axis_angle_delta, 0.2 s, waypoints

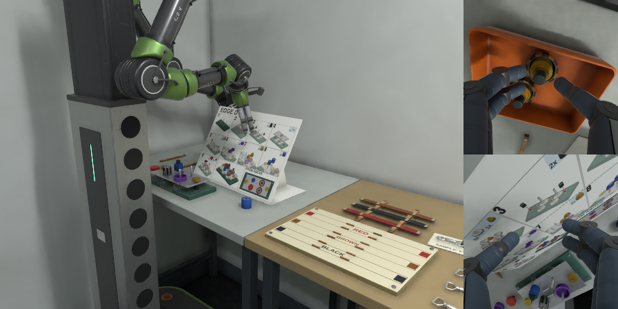R 320 -172 228, 29 -1 -96, -63 -76 -18, 51, tips 0 -35 145, 12 33 146, -12 33 147. L 606 160 58, -1 9 -100, 11 -99 -9, 33, tips 0 25 145, 12 -25 146, -12 -25 146. Base. Camera -686 -1025 500, 71 65 -28, 68 -74 -1

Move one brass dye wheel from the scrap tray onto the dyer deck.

right position: 0.0 0.0 0.0; gripper: 5.1; thumb: 0.0 0.0 0.0; index: 0.0 0.0 0.0; middle: 0.0 -0.1 0.0
left position: 0.0 0.0 -1.6; rotation: -0.19 -0.97 0.14 0.1; gripper: 2.7; thumb: 0.0 -0.9 -0.3; index: 0.0 0.8 -0.2; middle: 0.0 0.8 -0.2
base: 0.0 0.0 0.0
